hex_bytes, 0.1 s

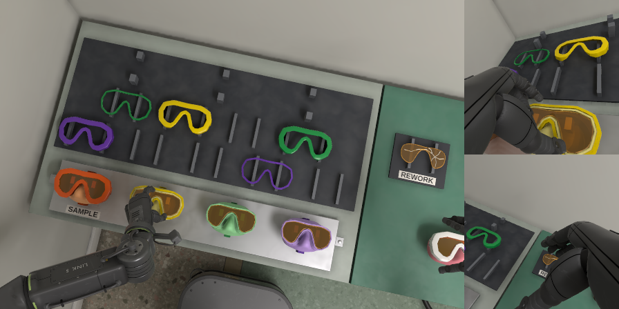R 431 853 -55, -45 89 8, 18 0 98, 81, tips 12 -9 104, 18 87 105, 3 88 106, -10 88 102, -23 85 88. L -164 1041 33, 25 96 14, 42 2 -91, 37, tips 12 -5 105, 13 -74 106, 5 -36 62, -9 -34 55, -18 -33 50. Base. Camera 1146, 1 99 14, 100 -1 0

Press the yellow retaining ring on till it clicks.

8008008008008008000008008008008008008008008008008008008008008008007EB8038478008008007C8800800800800800800800800800800800800800800800800800800
